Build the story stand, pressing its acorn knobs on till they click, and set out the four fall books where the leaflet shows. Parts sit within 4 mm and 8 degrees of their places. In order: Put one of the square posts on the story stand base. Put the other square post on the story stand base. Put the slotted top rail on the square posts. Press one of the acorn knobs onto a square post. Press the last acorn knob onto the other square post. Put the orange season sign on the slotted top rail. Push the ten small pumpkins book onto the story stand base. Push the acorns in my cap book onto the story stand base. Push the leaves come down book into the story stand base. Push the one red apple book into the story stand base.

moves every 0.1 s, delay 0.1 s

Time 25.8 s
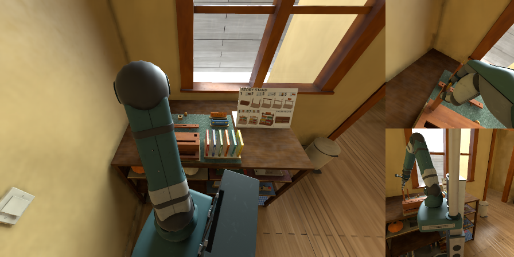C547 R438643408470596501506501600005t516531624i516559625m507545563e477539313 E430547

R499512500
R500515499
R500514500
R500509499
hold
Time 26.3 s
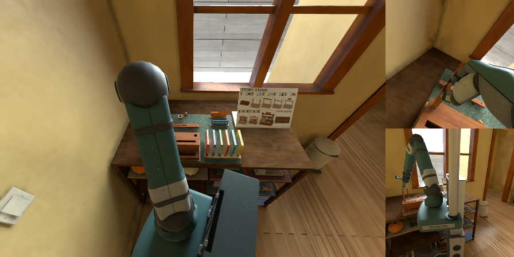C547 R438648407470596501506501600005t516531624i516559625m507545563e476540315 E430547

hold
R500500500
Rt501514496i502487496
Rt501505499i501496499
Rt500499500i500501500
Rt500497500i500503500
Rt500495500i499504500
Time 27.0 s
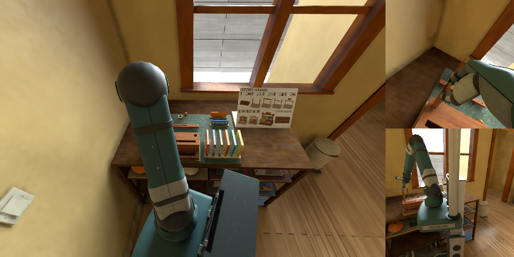C547 R438649407470596501506501600007t516530625i516560626m507545563e476540316 E430547

Rt500491500i499510500m500498503
Rt500495500m500497505
Ri500505500m500499507
Rm500500506
Rm500500503
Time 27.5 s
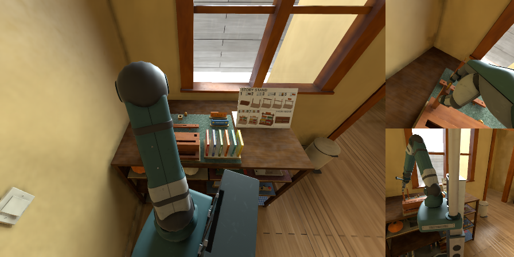C547 R438649407470595501506501600019t515523624i515570626m507543569e476540316 E430547

Rm500500502
Rm500500502
hold
Rm500501502
hold
R500499500
R500493500
R500484501
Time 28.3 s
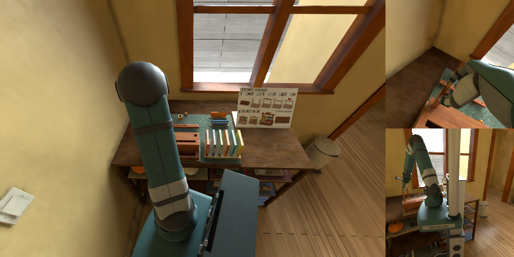C547 R438649407470595501506501600019t515523624i515570626m507543574e476540316 E430547

R500469503
R501457507
R504452520500500499500
R507455535500501498500
R509469550499501497500
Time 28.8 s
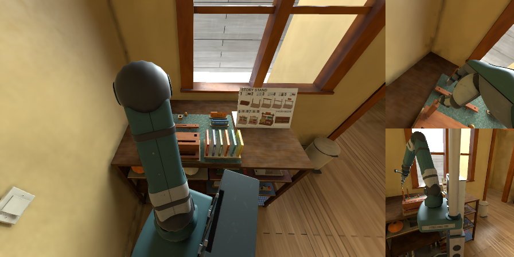C547 R439630413471596501507501600019t515523624i515570626m507543574e478537310 E430547

R511485559500501496500
R512498563500500496500
R513505564501500496500
R513515562501500497500
R513526559501500497500
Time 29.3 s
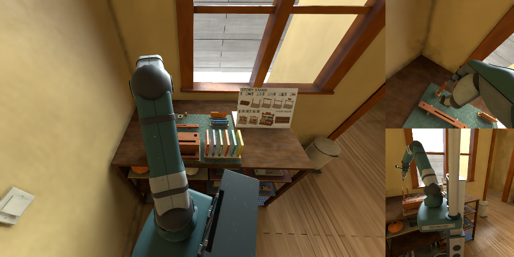C547 R445626443478598500507501600019t515523624i515570626m507543574e477547329 E430547

R511538552501499497500
R510545546502499497500
R508546538
R507542530501500499500
R505533521501500499500
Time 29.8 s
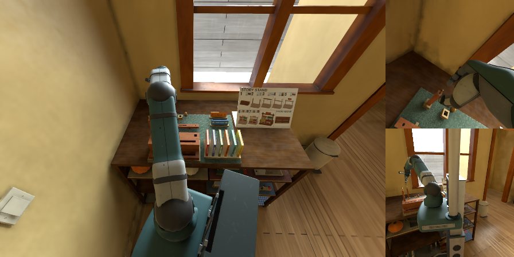C547 R450645467482598500506501600019t515523624i515570626m507543574e475570351 E430547

R503522513
R501510506
R501503502
hold
hold
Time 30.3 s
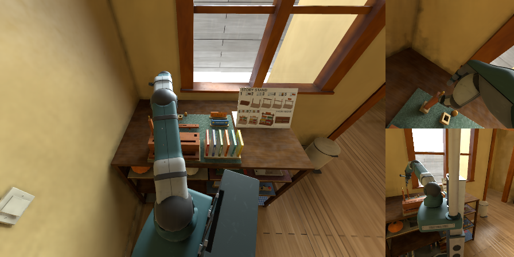C547 R451653472483599501506500600019t515523624i515570626m507543574e475581357 E430547

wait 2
R500507500
R500514500
R500522499
R499524499
R499522499
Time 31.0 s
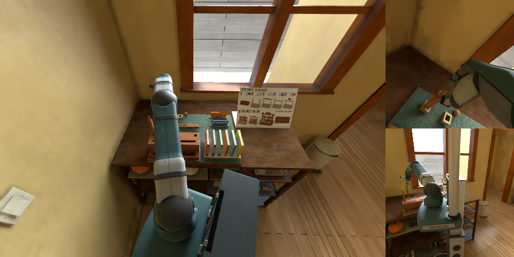C547 R451658472483599501506500600019t515523624i515570626m507543574e475582358 E430547

R500518499
R500510500
hold
R500500500
Rt500505500i500494500
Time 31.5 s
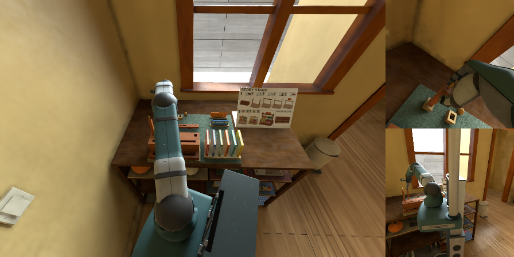C547 R451666471483599501506500600019t515523624i515570626m507543574e475585359 E430547

hold
Rt500505500i500494500
Rt500505500i501494500
Rt500504500i501494500
Rt500504500i501493500
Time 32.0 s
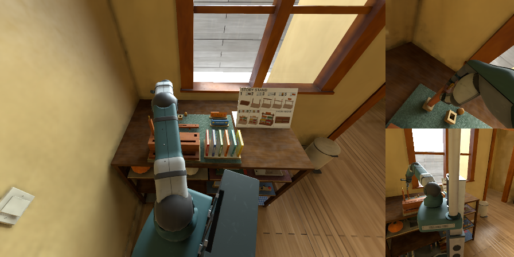C547 R451666471483599501506500600008t516530625i516562626m507543574e475585359 E430547

Rt500501499i500497499
Rt500508498i501492497m499500499
Rt501515495i502486494m500500497
Rt502519494i503483493
Rm500500497
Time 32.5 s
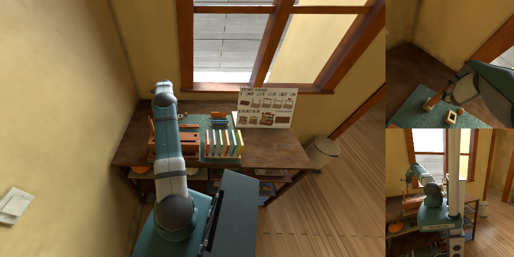C547 R451666471483599501506500600005t515531624i516559625m506544572e475585359 E430547

Rt502519494i503483494m500500497
Rm500500497
Rm500500497
hold
R500498500t502518494i502482493m500500497
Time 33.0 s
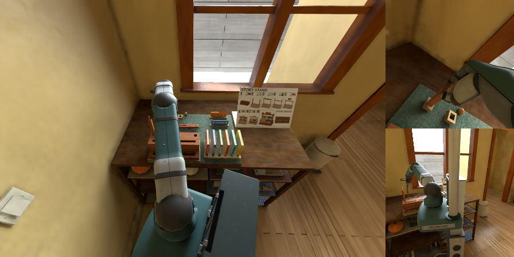C547 R451666471483599501506500600005t516532624i517559626m507544567e475585359 E430547

R500492500
R500484500m500500497
R500474499
R501468498
R505469490501499499500m500501499
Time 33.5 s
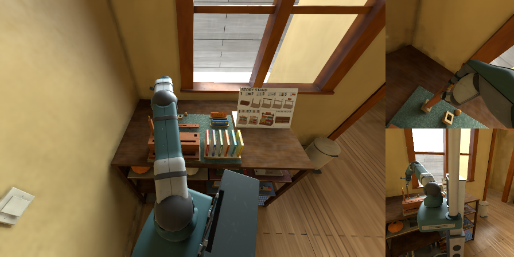C547 R451658471483599501506500600005t516532624i516559625m507544564e475583358 E430547

R511473481502498498500
R518479467504498497500
R524484456505498497500
R527487450506498496500
R528487449506498495500
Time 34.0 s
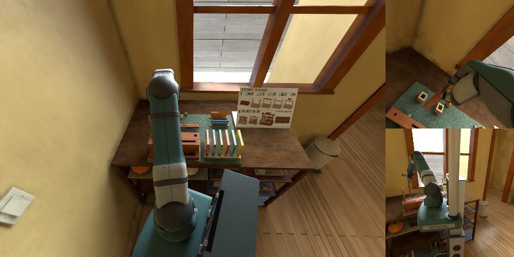C547 R459647457487599508503493600005t516532624i516559625m507545563e479563346 E430547

R528487449506498495500
R528487449505498495500
R529488449505499494500
R529488450505499494500
R529489450505500494500
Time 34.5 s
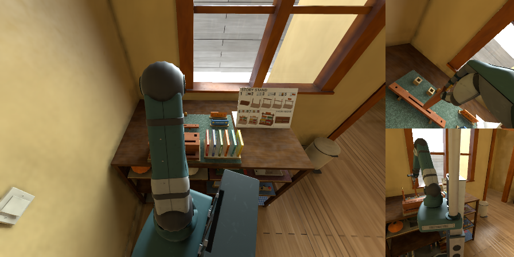C547 R474640431495598519499481598005t516532624i516559625m507545563e484544324 E430547

R529490450505500494500
R529494449505501494500
R529498449505501494500
R528503452505502493500
R526507456504502494500
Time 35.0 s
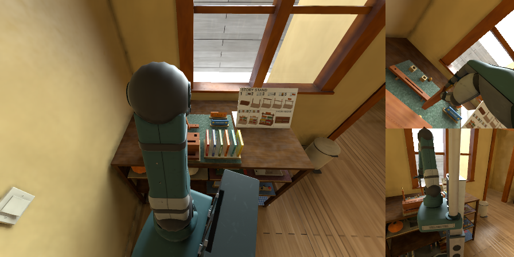C547 R487637408504596528498472596005t516532624i516559625m507545563e488534301 E430547

R520507467503502495500
R514506479
R508503490500501498500
hold
R502500500
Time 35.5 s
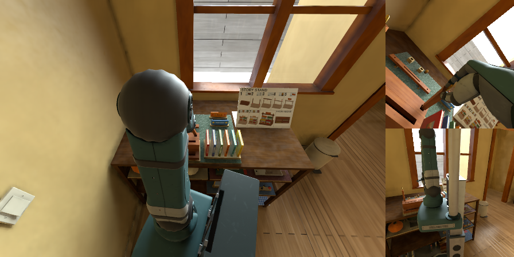C547 R496639393511594533498467594005t516532624i516559625m507545563e488532291 E430547

hold
hold
hold
R498501500500498498500
R496502500501497497500
R497504500
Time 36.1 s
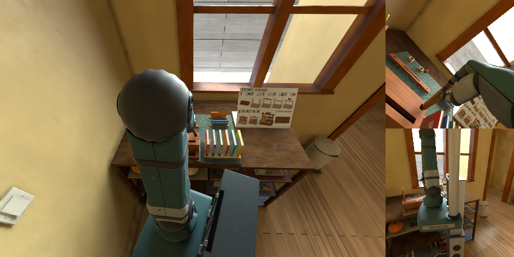C547 R496639393512594533497468595005t516532624i516559625m507545563e488532291 E430547

R498505500500499499500
R497504500
R496502500500500501500
R499500500498502503500
R503499501496504505500
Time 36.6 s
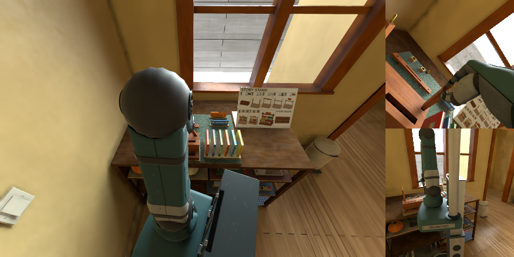C547 R494641393513593533494467594005t516532624i516559625m507545563e488533293 E430547

R506498508492505505500
R507497515490505505500
R505498518489503503500
R504500517490501501500
R506500515492500500500
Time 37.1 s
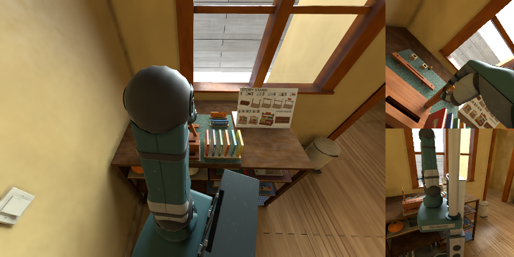C547 R496641398507598520503480598005t516532624i516559625m507545563e489533296 E430547

R510500514493500499500
R513499512493500499500
R515500511494500498500
R516501508496500498500
R515501506497500498500
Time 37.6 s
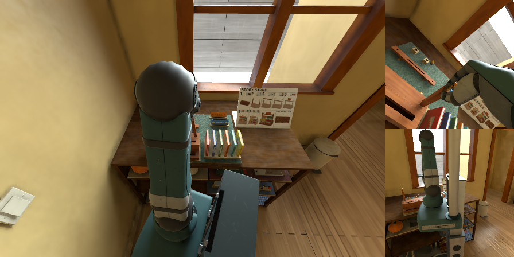C547 R501641404509599506503493600005t516532624i516559625m507545563e490535304 E430547

R511501503
hold
hold
hold
R501499500500500500500
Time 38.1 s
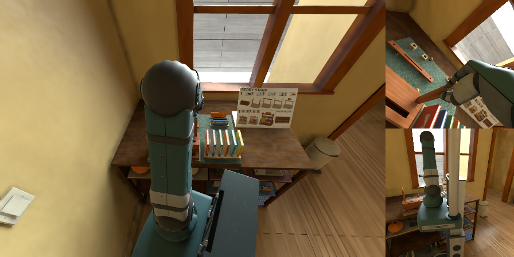C547 R505641405510599504503496600005t516532624i516559625m507545563e492536306 E430547

R501500500
R500505500
R500512500
R500515500
R501515500
R501509500
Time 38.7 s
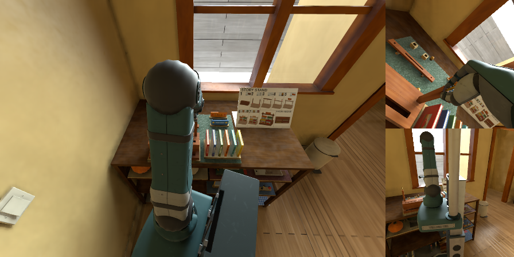C547 R505645406510599503503496600005t516532624i516559625m507545563e492536308 E430547

hold
hold
hold
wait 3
R501500500t500518494
hold
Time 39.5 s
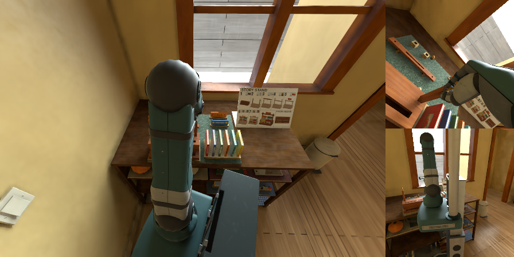C547 R505647406510599504503496600005t516532624i516559625m507545563e492537310 E430547

hold
hold
Rt501509497i502491497
Rt501500500i500499500
Rt500498500i499502500
